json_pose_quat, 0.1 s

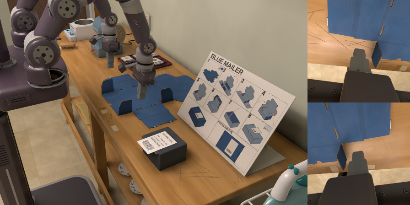R 403 -210 111, -8 7 -99, 1 -100 -8, 0. L 400 133 109, -8 -9 -99, 0 -100 9, 0. Base. Camera -54 -1175 724, 40 76 -52, 88 -47 0
{"right": {"position": [0.403, -0.210, 0.111], "rotation": [0.037, -0.999, -0.008, 0.038], "gripper": 0.000}, "left": {"position": [0.400, 0.133, 0.109], "rotation": [0.043, 0.998, -0.002, -0.039], "gripper": 0.000}, "base": [0.000, 0.000, 0.000]}

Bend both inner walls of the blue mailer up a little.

{"right": {"position": [0.421, -0.255, 0.105], "rotation": [0.004, -1.000, -0.002, 0.022]}, "left": {"position": [0.418, 0.178, 0.104], "rotation": [0.007, 1.000, 0.003, -0.022]}}
